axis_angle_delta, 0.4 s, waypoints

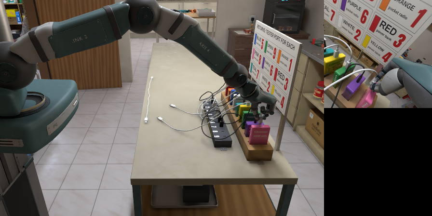R 762 303 158, 8 20 -98, 98 17 11, 1, tips 17 36 125, 16 59 126, 7 44 68. Base. Camera 473 -588 639, -8 89 -45, 100 8 -1

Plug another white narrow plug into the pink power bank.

position: 1.0 -1.9 1.4; rotation: -0.58 -0.67 0.46 4.2; gripper: 0.0; thumb: 0.0 1.0 -0.3; index: 0.1 -0.9 -0.2; middle: 0.0 0.0 -0.3
base: 0.0 0.0 0.0
